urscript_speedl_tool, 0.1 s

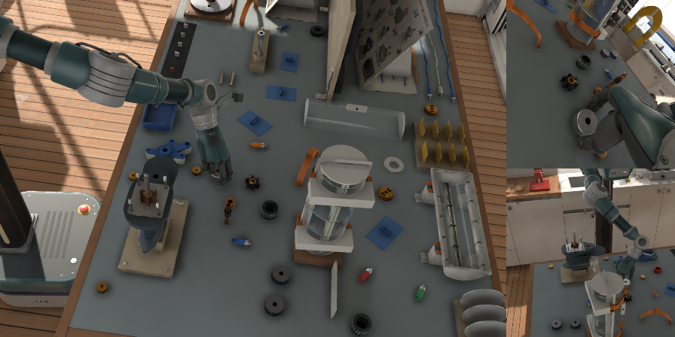R 3 1138 894, 1 100 -2, 42 -3 -91, 57, tips 15 10 124, 24 82 125, 6 82 125, -10 41 60, -22 41 54. Camera 1163, 7 78 62, 100 -9 0

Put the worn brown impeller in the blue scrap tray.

speedl(in_tool([0.000, 0.000, 0.000, 0.00, 0.00, 0.00]), a=5)
rq_move(102)
set_thumb([0.000, 0.000, 0.000])
set_index([0.000, 0.000, 0.000])
set_middle([0.000, 0.000, 0.000])
set_ring([0.000, -0.009, 0.008])
set_little([0.000, 0.000, 0.000])
